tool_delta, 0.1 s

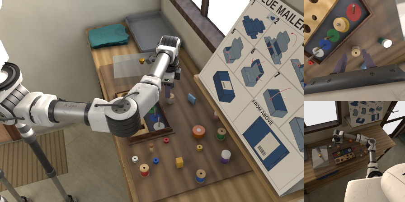R 48 793 845, 0 100 1, 20 0 98, 46. Base. Camera 877, -2 71 70, 100 3 0

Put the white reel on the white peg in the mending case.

R492502508500500501500 B500500500
